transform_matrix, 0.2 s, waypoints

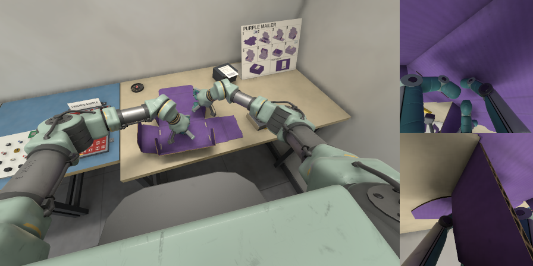R 701 -127 31, 52 41 -74, 0 87 48, 10, tips 0 0 146, 16 10 109, -17 9 108. L 525 -50 11, 11 -33 -94, 4 94 -33, 13, tips 0 -5 143, 16 -10 108, -17 -10 108. Base. Head -13 55. Camera 95 -16 629, 55 -13 -82, -22 -98 0
right matrix: -0.851 -0.005 0.525 0.701 0.251 0.875 0.415 -0.127 -0.461 0.485 -0.743 0.031; gripper: 0.010; thumb: 0.000 0.000 0.146; index: 0.016 0.010 0.109; middle: -0.017 0.009 0.108
left matrix: -0.993 0.040 0.112 0.525 0.001 0.945 -0.328 -0.050 -0.119 -0.325 -0.938 0.011; gripper: 0.013; thumb: 0.000 -0.005 0.143; index: 0.016 -0.010 0.108; middle: -0.017 -0.010 0.108
base: 0.000 0.000 0.000
head: -0.221 0.964

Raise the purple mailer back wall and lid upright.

right matrix: -0.852 -0.005 0.524 0.701 0.251 0.874 0.416 -0.127 -0.460 0.486 -0.743 0.030; index: 0.017 0.009 0.109; middle: -0.017 0.010 0.109
left matrix: -0.993 0.043 0.106 0.524 0.007 0.948 -0.318 -0.050 -0.114 -0.316 -0.942 0.003; gripper: 0.019; thumb: 0.000 0.015 0.153; middle: -0.017 -0.010 0.109
head: -0.219 0.963
